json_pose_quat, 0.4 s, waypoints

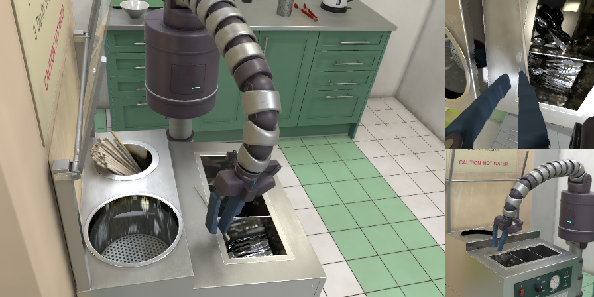R 735 3 311, 5 -27 -96, -28 92 -28, 23. Camera 1455 -234 1153, -76 23 -60, 22 97 9
{"arm": {"position": [0.735, 0.003, 0.311], "rotation": [0.006, -0.144, 0.980, -0.140], "gripper": 0.023}}

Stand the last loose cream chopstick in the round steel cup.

{"arm": {"position": [0.734, 0.042, 0.304], "rotation": [0.020, -0.144, 0.961, -0.234]}}
